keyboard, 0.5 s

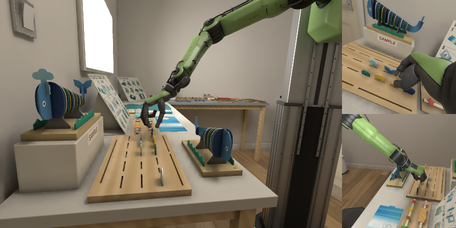R -62 167 676, 1 95 -30, -99 -4 -16, 14, tips 15 32 124, 23 61 126, 7 61 125, -10 40 66. Base. Camera 250, 1 18 98, 100 -3 0

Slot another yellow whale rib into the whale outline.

> a1 f14
